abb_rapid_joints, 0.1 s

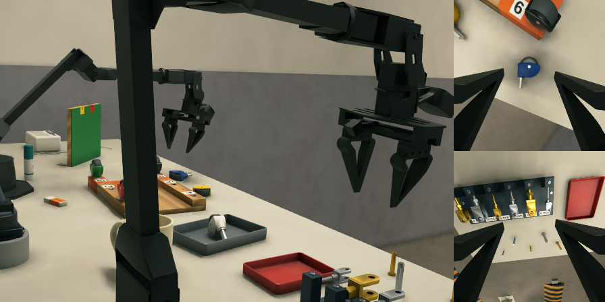R joints -1 -5 100 3 84 1, 395 -469 1019, 1 5 -100, 4 100 5, 66. L joints 4 45 46 4 102 29, 566 420 917, -22 -6 -97, -41 91 4, 65. Camera -168 -961 1190, 54 83 -18, 84 -54 5
T_ROB_R: MoveAbsJ [-1.4,-4.6,100.3,2.6,83.9,0.9], vmax, fine, tool0;
T_ROB_R: g_MoveTo 66.0;
T_ROB_L: MoveAbsJ [3.9,44.7,46.1,4.4,101.9,28.7], vmax, fine, tool0;
T_ROB_L: g_MoveTo 64.6;

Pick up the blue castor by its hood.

T_ROB_L: MoveAbsJ [3.0,48.6,40.4,5.4,104.5,24.7], vmax, fine, tool0;
